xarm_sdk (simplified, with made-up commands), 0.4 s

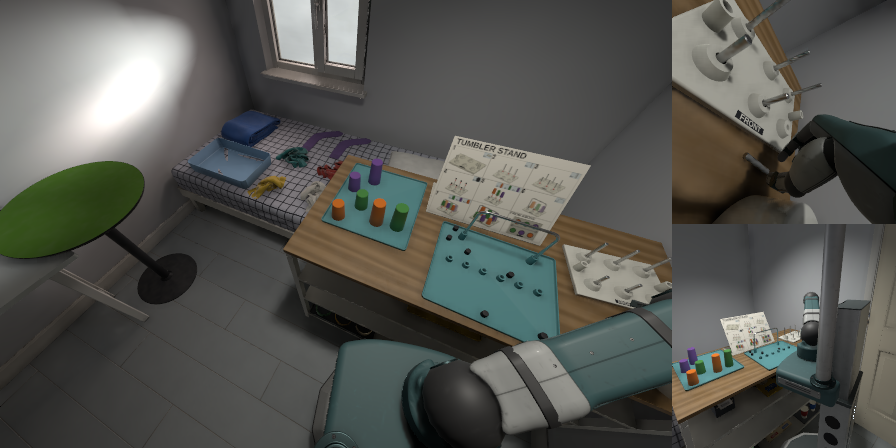R 395 -686 51, -24 -36 -90, 83 -55 0, 10, tips 15 29 125, 15 65 126, 7 43 74. Base. Camera 13 187 770, 60 12 -79, 20 -98 0
arm.set_servo_cartesian([395.3, -686.3, 50.5, 179.8, 25.8, 56.5])
arm.set_gripper_position(89)
arm.move_thumb(15.2, 29.0, 124.5)
arm.move_index(15.1, 64.7, 125.5)
arm.move_middle(6.7, 43.4, 74.3)
base.move(0.0, 0.0, 0.0)

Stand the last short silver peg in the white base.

arm.set_servo_cartesian([395.7, -683.8, 30.5, 179.8, 25.9, 56.4])
arm.set_gripper_position(90)
arm.move_index(15.2, 65.3, 125.9)
arm.move_middle(6.6, 43.2, 74.2)
